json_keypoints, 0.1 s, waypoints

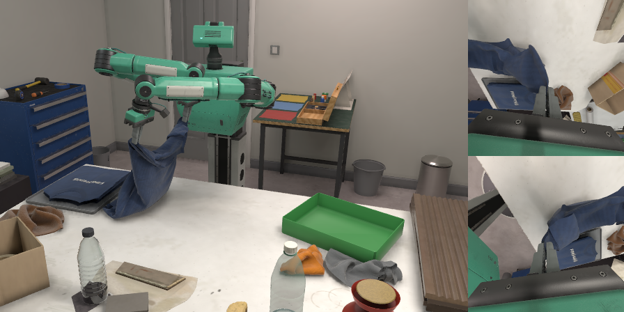R 342 -14 1175, -4 -26 -97, 99 -13 -1, 4. L 672 -52 1176, -3 -26 -96, 99 -11 0, 3. Base. Camera 1966 801 1687, -88 -32 -35, -35 94 2
{"right": {"points": [347.0, 16.9, 1291.3, 330.5, -12.7, 1175.6, 354.0, -15.7, 1175.4]}, "left": {"points": [676.1, -20.7, 1291.4, 683.4, -53.8, 1175.7, 660.7, -51.1, 1175.8]}, "base": [0.0, 0.0, 0.000]}

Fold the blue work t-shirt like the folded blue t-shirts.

{"right": {"points": [343.4, -10.1, 1329.4, 326.8, -44.6, 1215.2, 347.8, -47.3, 1214.9]}, "left": {"points": [675.0, -49.7, 1329.9, 680.5, -86.6, 1215.3, 659.4, -84.1, 1215.5]}, "base": [0.0, 0.1, 0.000]}
